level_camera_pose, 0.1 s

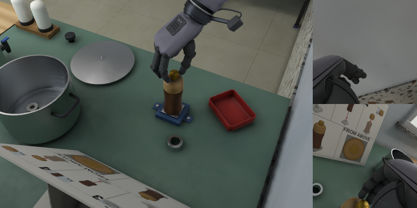R 32 487 490, 0 100 0, -89 0 -45, 25, tips 15 27 124, 22 67 126, 5 67 125, -11 40 66, -27 38 59. L 339 440 751, 0 100 0, -99 0 15, 96, tips 15 12 123, 26 -105 124, 5 -106 125, -16 -106 122, -40 -102 103. Base. Camera 644, -2 78 63, 100 2 0
R508622373500600500411500455025t500500500i500500500m500500500r500500500l500500500 L585610438500600500401500515096t500500500i500500500m500500500r500500500l500500500 B500500500

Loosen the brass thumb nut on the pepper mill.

R508622373500600500411500454017t500504500i499493499m500496500l500500499
